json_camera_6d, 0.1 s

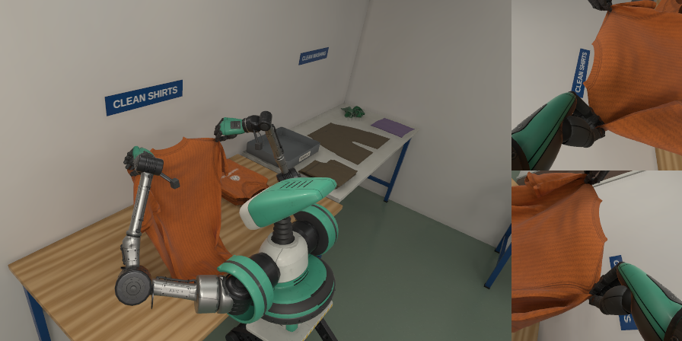R -150 -129 1514, -50 32 80, -86 -15 -48, 0, tips 15 43 125, 21 55 126, 5 43 123, -12 47 122, -28 49 110. L -405 3 1225, -68 43 59, -16 70 -69, 0, tips 14 -38 125, 20 -52 126, 4 -50 126, -12 -47 122, -27 -49 110. Base. Camera 1964, 11 -85 -51
{"right": {"position": [-0.150, -0.129, 1.514], "rotation": [0.039, 0.935, -0.353, -0.864, -0.146, -0.482], "gripper": 0.000, "thumb": [0.015, 0.043, 0.125], "index": [0.021, 0.055, 0.126], "middle": [0.005, 0.043, 0.123], "ring": [-0.012, 0.047, 0.122], "little": [-0.028, 0.049, 0.110]}, "left": {"position": [-0.405, 0.003, 1.225], "rotation": [0.713, 0.567, 0.412, -0.160, 0.704, -0.692], "gripper": 0.000, "thumb": [0.014, -0.038, 0.125], "index": [0.020, -0.052, 0.126], "middle": [0.004, -0.050, 0.126], "ring": [-0.012, -0.047, 0.122], "little": [-0.027, -0.049, 0.110]}, "base": [0.000, 0.000, 0.000]}

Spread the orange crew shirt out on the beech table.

{"right": {"position": [-0.136, -0.152, 1.491], "rotation": [0.004, 0.941, -0.339, -0.859, -0.171, -0.483], "gripper": 0.000, "thumb": [0.019, 0.076, 0.108], "index": [0.019, 0.034, 0.117], "middle": [0.005, 0.038, 0.120], "ring": [-0.012, 0.046, 0.122], "little": [-0.028, 0.049, 0.110]}, "left": {"position": [-0.391, -0.019, 1.201], "rotation": [0.695, 0.563, 0.447, -0.152, 0.723, -0.674], "gripper": 0.000, "thumb": [0.019, -0.073, 0.109], "index": [0.019, -0.031, 0.117], "middle": [0.005, -0.039, 0.121], "ring": [-0.012, -0.046, 0.122], "little": [-0.027, -0.049, 0.109]}, "base": [0.000, 0.000, 0.000]}
